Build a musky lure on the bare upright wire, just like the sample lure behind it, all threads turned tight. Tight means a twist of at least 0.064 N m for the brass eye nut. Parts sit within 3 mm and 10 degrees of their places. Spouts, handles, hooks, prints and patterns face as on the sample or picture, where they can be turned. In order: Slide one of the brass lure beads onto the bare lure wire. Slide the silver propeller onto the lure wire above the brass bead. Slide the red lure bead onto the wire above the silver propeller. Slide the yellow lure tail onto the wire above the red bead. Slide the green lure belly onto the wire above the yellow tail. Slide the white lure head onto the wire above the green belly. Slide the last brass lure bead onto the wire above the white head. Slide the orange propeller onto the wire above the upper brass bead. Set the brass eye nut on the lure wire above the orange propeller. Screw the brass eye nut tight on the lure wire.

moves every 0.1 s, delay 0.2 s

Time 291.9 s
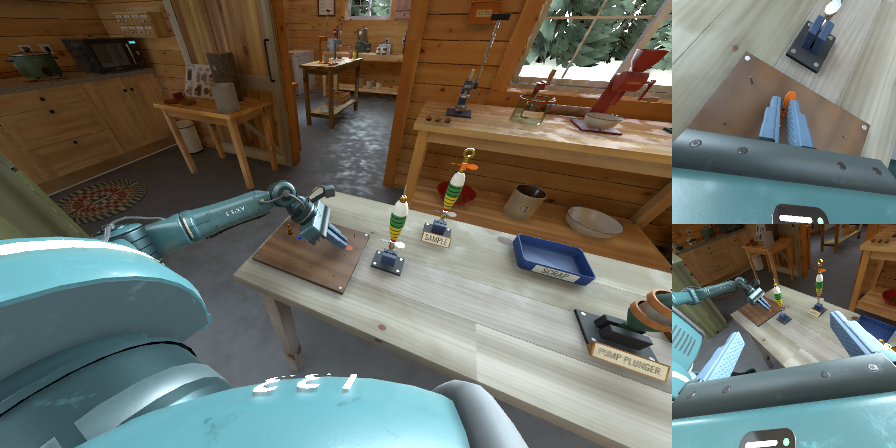C542 R597530252456528586589497546110e611583179 L507612358570571493491499400011e409574317 E528541

L513453491500499500500
L516453489
L517454487500499500500
L517454487500498500500
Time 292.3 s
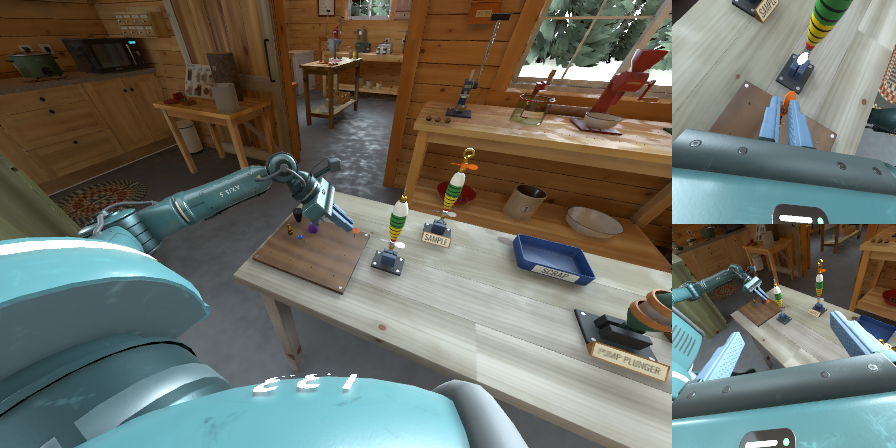C542 R597530252456528586589497546110e611583179 L511593355570572493492499400011e409569320 E528541

L517454487
L517454487500499499500
L516455488500499500500
L516456488500499500500
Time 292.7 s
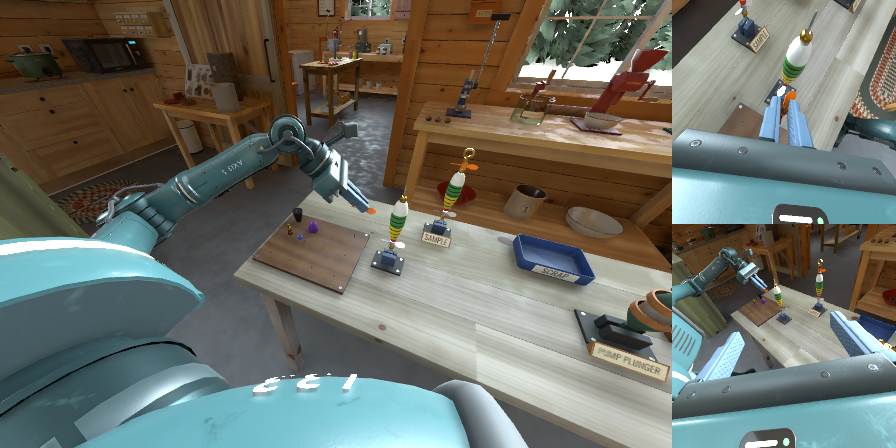C542 R597530252456528586589497546110e611583179 L518573349569572495494499400011e415564326 E528541

L514464490
L510473493499499500500
L505486496
hold
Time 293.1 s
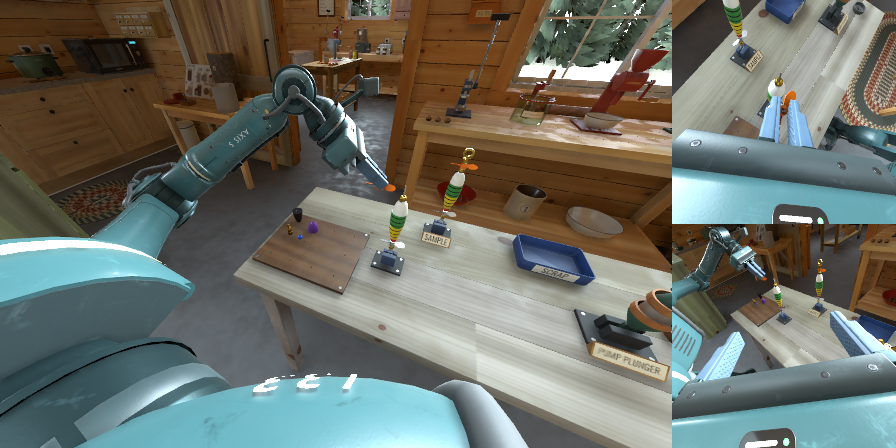C542 R597530252456528586589497546110e611583179 L524557345569572496495499400011e424559332 E528541

L500500500
hold
L501500500
L506500501
L513500503
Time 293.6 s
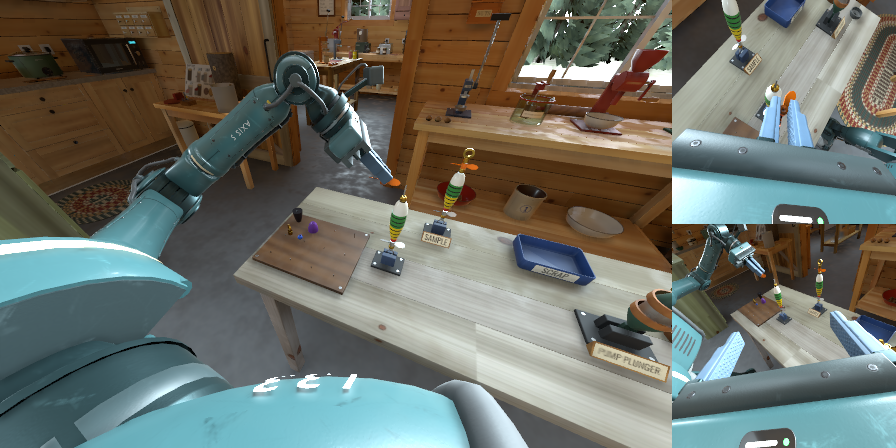C542 R597530252456528586589497546110e611583179 L525554344569572496496499400011e426557333 E528541

L520500505
L523501506
L521501505
L516502504501500499500
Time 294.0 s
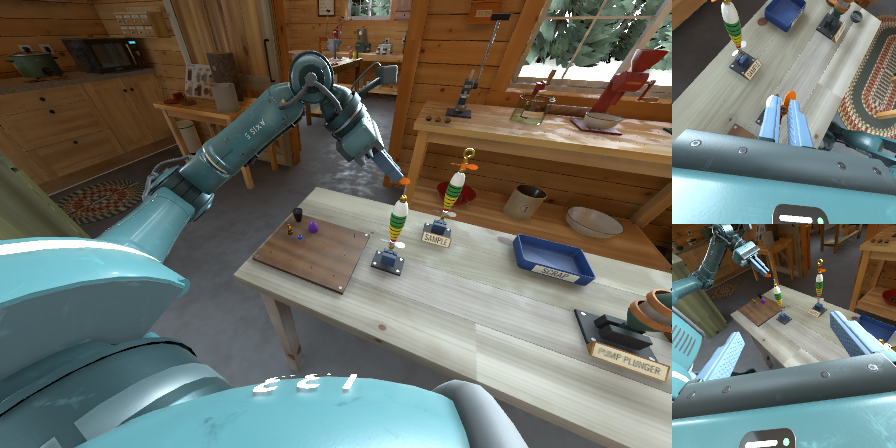C542 R597530252456528586589497546110e611583179 L532554345569572496495498400011e431557335 E528541

L510504502
L505505501
L501506501
L500506500
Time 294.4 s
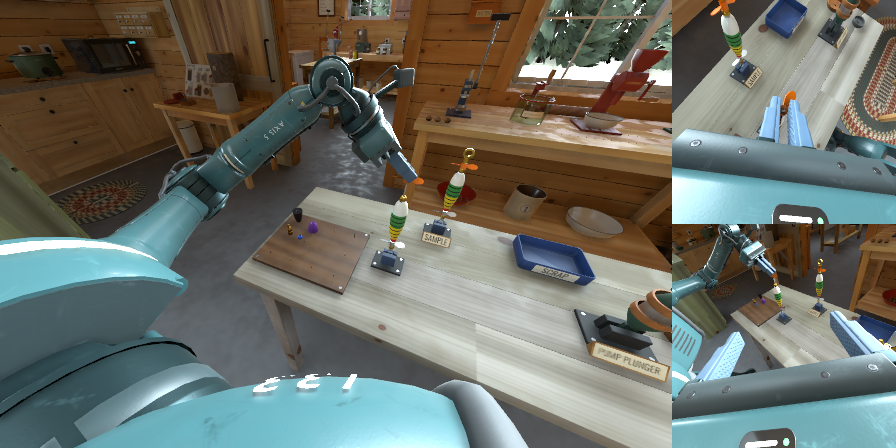C542 R597530252456528586589497546110e611583179 L538555347570572496495499400011e438557336 E528541

L500507500
L500506500
L500504500
L500502500
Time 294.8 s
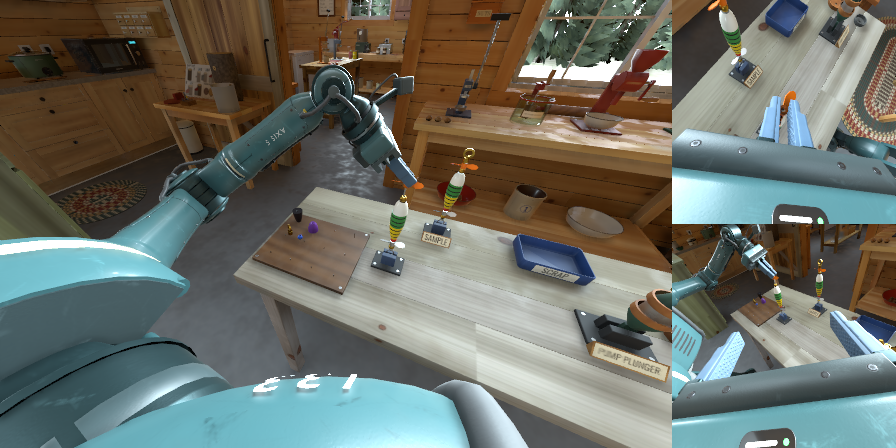C542 R597530252456528586589497546110e611583179 L538558347570571496495499400011e437559336 E528541

hold
hold
L500505500
L500510500
L500511500
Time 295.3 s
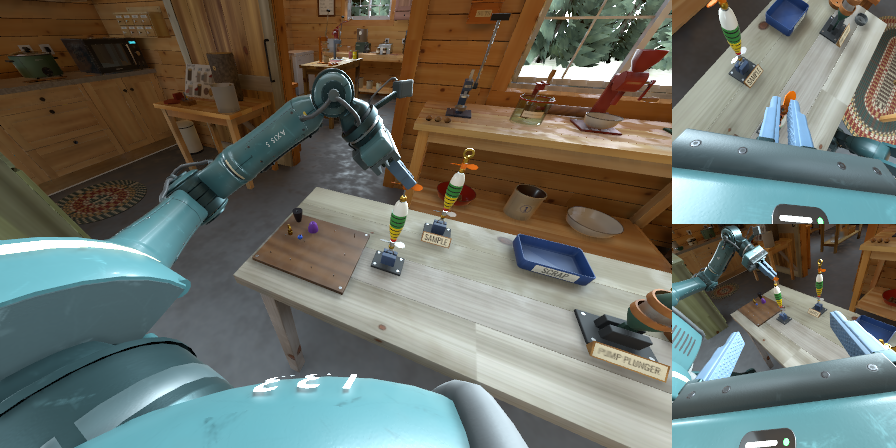C542 R597530252456528586589497546110e611583179 L538559347570572496495499400011e437559335 E528541

L500509500
hold
hold
hold
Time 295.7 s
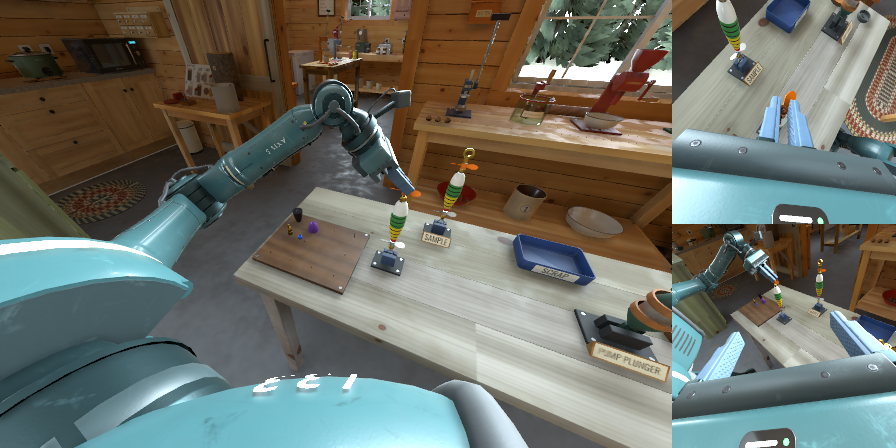C542 R597530252456528586589497546110e611583179 L538563347570571496495499400011e436561335 E528541

hold
L500500500500500500517
hold
hold
hold
